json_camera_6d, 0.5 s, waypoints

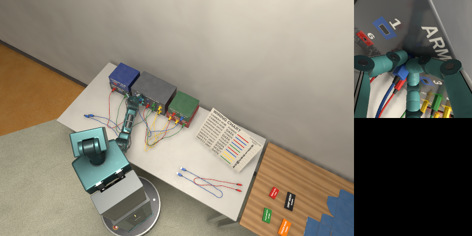R -278 -156 1785, 38 -36 85, 92 3 -40, 8, tips 0 -17 152, -1 -1 144, -16 9 152. Base. Camera 2449, 8 -46 -88
{"arm": {"position": [-0.278, -0.156, 1.785], "rotation": [-0.121, -0.933, -0.339, 0.917, 0.026, -0.399], "gripper": 0.008, "thumb": [0.000, -0.017, 0.152], "index": [-0.001, -0.001, 0.144], "middle": [-0.016, 0.009, 0.152]}, "base": [0.000, 0.000, 0.000]}

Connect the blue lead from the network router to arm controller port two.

{"arm": {"position": [-0.281, -0.151, 1.784], "rotation": [-0.138, -0.918, -0.371, 0.912, 0.029, -0.410], "gripper": 0.008, "thumb": [0.000, -0.018, 0.152], "index": [0.000, -0.001, 0.144], "middle": [-0.016, 0.010, 0.152]}, "base": [0.000, 0.000, 0.001]}
